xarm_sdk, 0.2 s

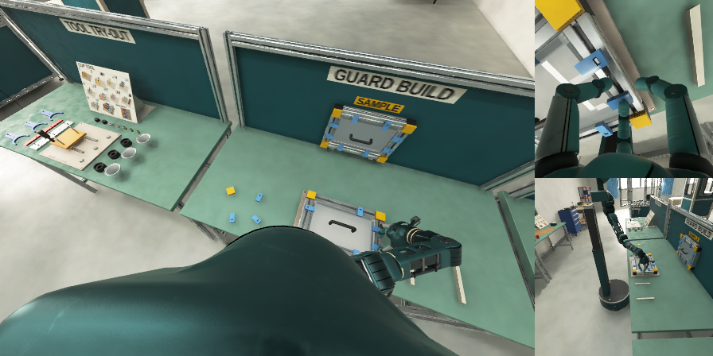R 360 -419 77, 0 0 -100, -91 -41 0, 39, tips 0 -29 152, 24 14 152, -23 13 152. Base. Camera 95 17 842, 52 12 -85, 23 -97 0
arm.set_servo_cartesian([360.3, -418.5, 77.4, 179.9, 0.2, -65.7])
arm.set_gripper_position(223)
arm.move_thumb(0.0, -28.6, 152.0)
arm.move_index(24.1, 13.9, 152.4)
arm.move_middle(-23.0, 13.3, 151.6)
base.move(0.0, 0.0, 0.0)

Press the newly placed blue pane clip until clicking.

arm.set_servo_cartesian([360.1, -417.7, 85.3, 180.0, 0.1, -65.7])
arm.set_gripper_position(356)
arm.move_thumb(0.0, -36.9, 152.0)
arm.move_index(31.8, 18.2, 152.3)
arm.move_middle(-39.0, 22.3, 153.6)
